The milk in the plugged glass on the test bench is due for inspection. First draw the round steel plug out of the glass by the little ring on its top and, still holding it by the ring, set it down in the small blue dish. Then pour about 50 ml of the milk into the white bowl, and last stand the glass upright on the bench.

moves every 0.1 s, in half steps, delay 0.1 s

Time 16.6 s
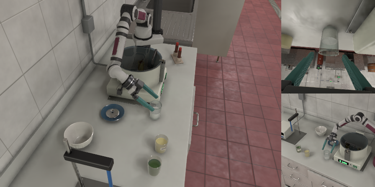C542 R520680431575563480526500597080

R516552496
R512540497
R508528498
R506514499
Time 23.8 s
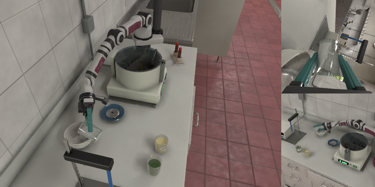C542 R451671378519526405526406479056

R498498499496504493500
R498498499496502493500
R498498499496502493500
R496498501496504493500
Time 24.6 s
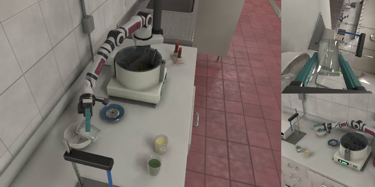C542 R450670377516519403514402483056

R496498499496504491500
R496498499496504491500
R498500500497502495500
R504502501504496509500
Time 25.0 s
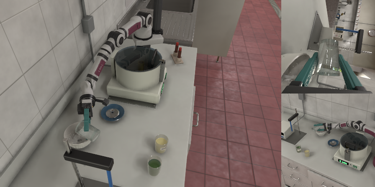C542 R449670377515515402507401486056

R513504501512490524500
R515502502516486531500
R516502504517484533500
R514504507515484533500
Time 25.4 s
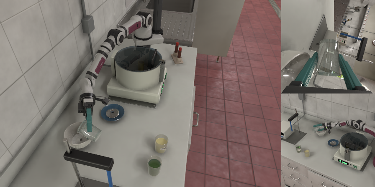C542 R451671378518526405525406479056

R512506507513484534500
R510506508513484534500
R510504508513484534500
R511506510511486534500
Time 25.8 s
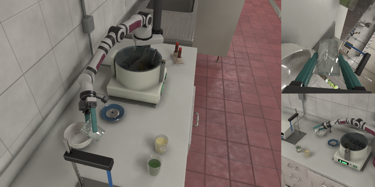C542 R454672379521540411551418474056

R511508510511486536500
R517508508509484537500
R522506507509484535500
R524508506507488535500
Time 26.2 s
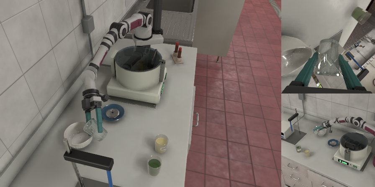C542 R457674381518552416574437476056

R523504502507490537500
R519502495506490538500
R516502492505486536500
R517502487503482534500
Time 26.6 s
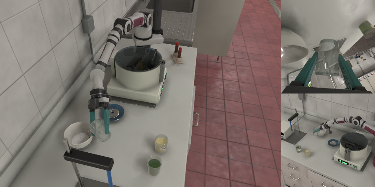C542 R461675381509560420590460481056

R521502484502478532500
R529502482501476529500
R535506483499474527500
R545510482496470526500
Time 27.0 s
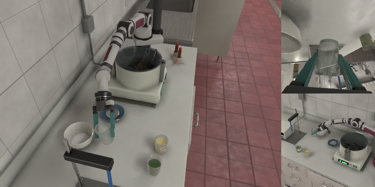C542 R467676378508563423598483496056

R558516483496468524500
R568524485496470517500
R578532488497472511500
R577538495497478505500
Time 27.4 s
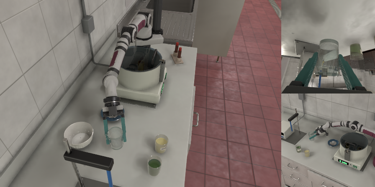C542 R480680374515563424598499518056

R572540498500484500500
R556542502
R540538502500498500500
R521530501
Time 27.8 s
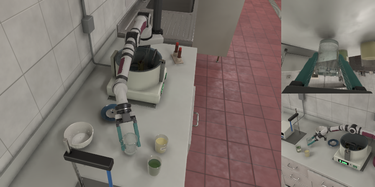C542 R493689374522562425596500528056

R509520502
R502510501
R500504500
hold
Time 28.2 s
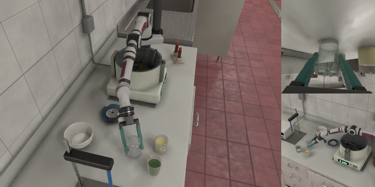C542 R495692374522562425596500528056

hold
hold
hold
hold
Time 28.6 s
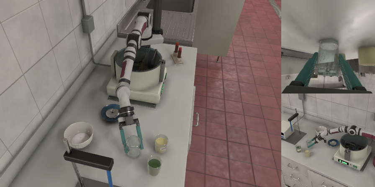C542 R495692374522562425596500528056

hold
R500502500500500500525
hold
hold
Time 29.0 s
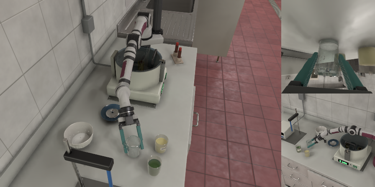C542 R495693374522563425596500528065

hold
hold
hold
R500490500
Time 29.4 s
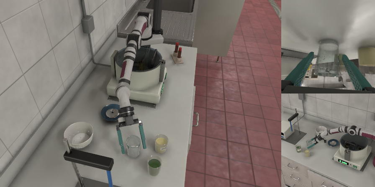C542 R495693374522562425596500528080

R499476504
R498458509
R497442511
R497432513
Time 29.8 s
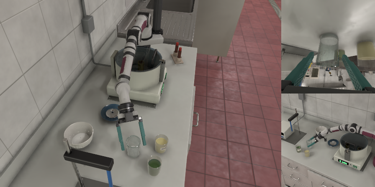C542 R495686375522562425596500528080

R497430513
R497436511
R497446511
R498464507
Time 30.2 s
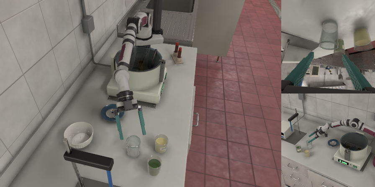C542 R494672378522562425596500528080

R499484502
R500496500
hold
hold
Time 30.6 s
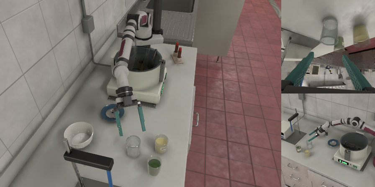C542 R494669379522562425596500528080

hold
hold
hold
hold
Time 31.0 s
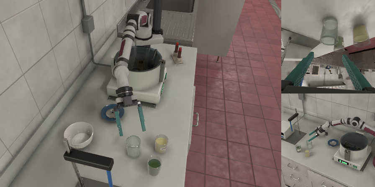C542 R494669379522562425596500528080

hold
hold
hold
hold
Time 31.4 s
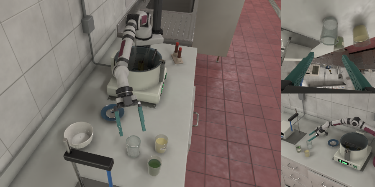C542 R494669379522562425596500528080

hold
hold
hold
hold
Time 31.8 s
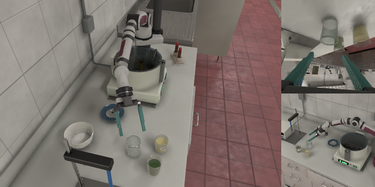C542 R494669379522562425596500528080

done
